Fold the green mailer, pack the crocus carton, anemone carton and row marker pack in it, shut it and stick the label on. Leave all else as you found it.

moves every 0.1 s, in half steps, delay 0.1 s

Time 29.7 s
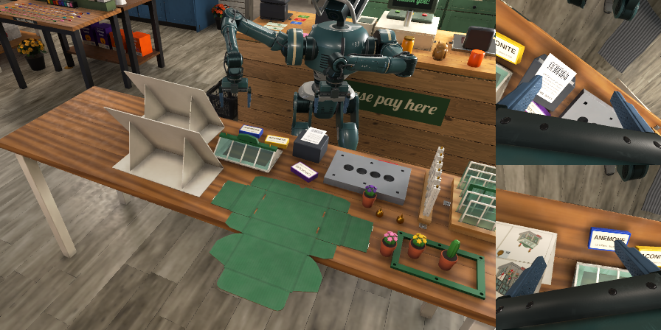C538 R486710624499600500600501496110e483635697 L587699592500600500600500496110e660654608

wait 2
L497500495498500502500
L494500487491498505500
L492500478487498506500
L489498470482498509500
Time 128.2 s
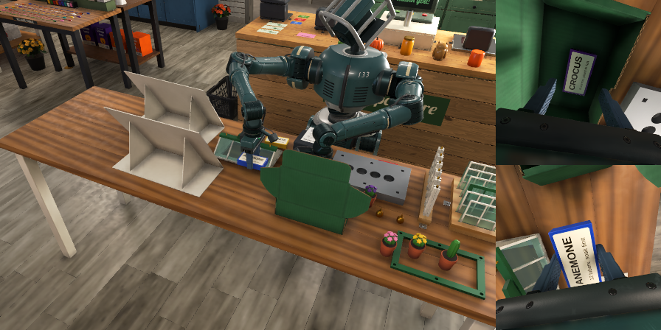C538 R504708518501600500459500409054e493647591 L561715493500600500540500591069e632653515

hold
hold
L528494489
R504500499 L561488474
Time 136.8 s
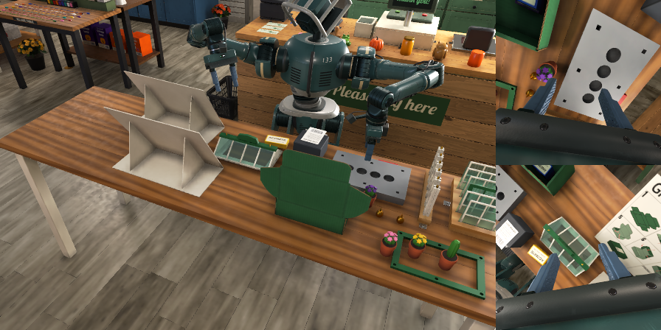C538 R481658566521591465415500448064e447638650 L607697518500600500526500597069e665644565

B484465516
B483464517
B483463517
B482461517
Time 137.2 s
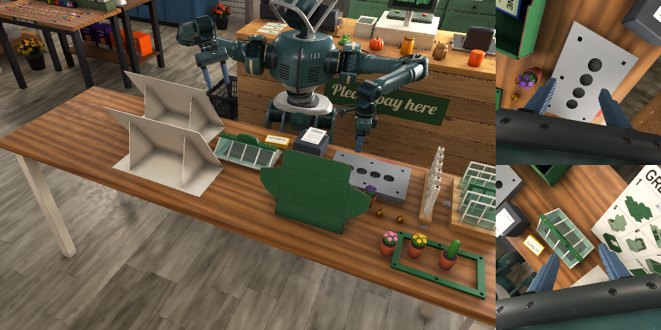C538 R472658572523591466417500444064e435638654 L601697530500600500521500598069e657644580

B482461517
B482461518
B482460518
B482460518
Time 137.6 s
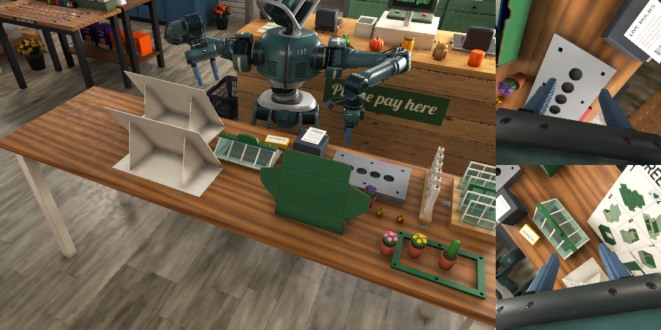C538 R463658578525591468420500439064e421638659 L593697544500600500516500599069e647644597

B481460518
B481459518
B481458519
B481458519
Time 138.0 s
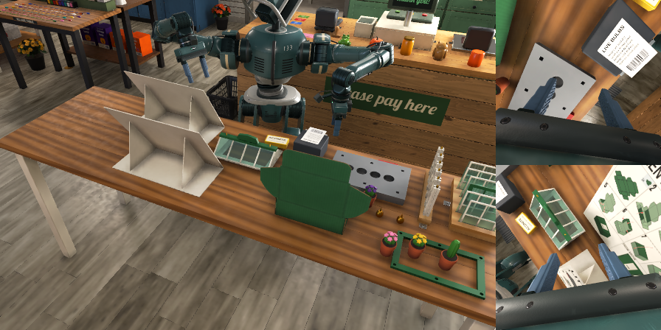C538 R453658585526591469424500435064e406638663 L584697557500600500511500599069e635644613

B481459519
B481459518
B481458519
B481459519
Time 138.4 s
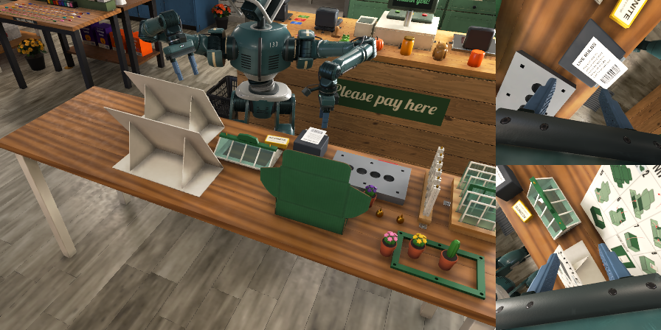C538 R442658591528591471428500431064e391638666 L575697571500600500505500600069e622644629

B481459518
B481459518
B481459519
B482460518
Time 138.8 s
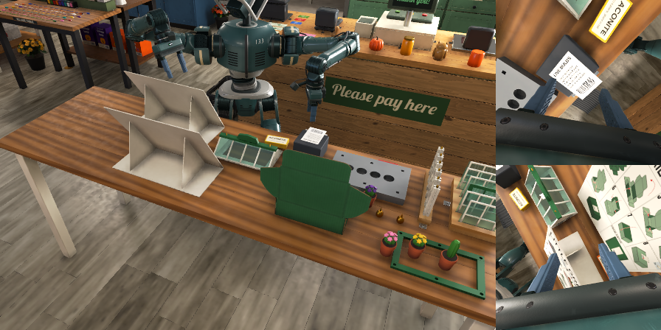C538 R430658596530591472432500427064e376638668 L565697583500600500499500600069e608644644

B482460518
B482461518
B482461518
B482462517
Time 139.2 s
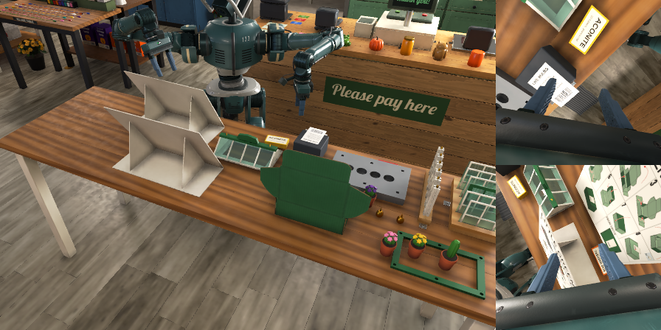C538 R419658600531591474436500423064e361638669 L554697595500600500494500600069e595644659

B482462517
B483463516
B484464516
B484465516
